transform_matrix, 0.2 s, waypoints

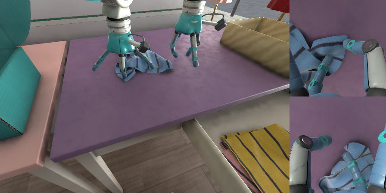R 548 -240 855, -1 0 -100, 0 100 0, 30, tips 0 -21 123, 92 0 112, 0 22 123, -94 0 111. L 523 -26 828, 0 1 -100, -99 13 0, 28, tips 0 21 123, 96 0 109, 0 -20 123, -96 0 109. Base. Head -12 45. Camera 156 -17 1065, 69 -15 -71, -21 -98 0
right matrix: -1.000 -0.003 -0.009 0.548 -0.003 1.000 0.005 -0.240 0.009 0.005 -1.000 0.855; gripper: 0.030; thumb: 0.000 -0.021 0.123; index: 0.092 0.000 0.112; middle: 0.000 0.022 0.123; ring: -0.094 0.000 0.111
left matrix: -0.134 -0.991 0.001 0.523 -0.991 0.134 0.008 -0.026 -0.008 0.000 -1.000 0.828; gripper: 0.028; thumb: 0.000 0.021 0.123; index: 0.096 0.000 0.109; middle: 0.000 -0.020 0.123; ring: -0.096 0.000 0.109
base: 0.000 0.000 0.000
head: -0.211 0.784

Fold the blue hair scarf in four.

right matrix: -1.000 -0.012 -0.007 0.548 -0.012 1.000 0.005 -0.240 0.007 0.005 -1.000 0.855; gripper: 0.029; index: 0.096 0.000 0.108; middle: 0.000 0.021 0.123; ring: -0.097 0.000 0.108
left matrix: -0.134 -0.991 0.003 0.524 -0.991 0.134 0.007 -0.026 -0.008 -0.002 -1.000 0.827; gripper: 0.027; index: 0.095 0.000 0.109; middle: 0.000 -0.020 0.124; ring: -0.097 0.000 0.108
